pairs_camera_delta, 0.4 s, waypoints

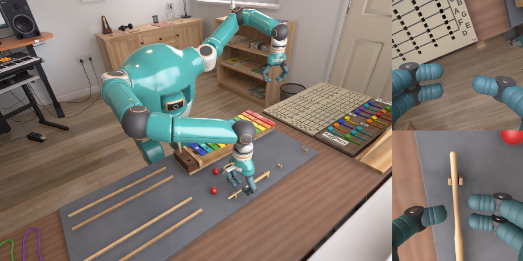R 151 197 793, 7 82 57, -56 -44 70, 21, tips 0 -19 130, 12 19 131, -12 19 131. L 392 -248 1171, 7 82 57, -99 14 -8, 28, tips 0 24 129, 12 -22 131, -12 -22 130. Base. Camera 662, -7 -82 -57

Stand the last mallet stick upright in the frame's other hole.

R: position x=+2 y=+11 z=+6 grip=-11 thumb thumb_x=+0 thumb_y=+5 thumb_z=+0 index index_x=+0 index_y=-7 index_z=+0 middle middle_x=+0 middle_y=-5 middle_z=+0 | L: position x=+0 y=+0 z=+0 rotation rx=+0.3 ry=+0.0 rz=+0.3 grip=+1 thumb thumb_x=+0 thumb_y=-1 thumb_z=+1 index index_x=+0 index_y=+1 index_z=+0 middle middle_x=+0 middle_y=+0 middle_z=+0 | base forward=+0 left=+0 turn_left=+0.0
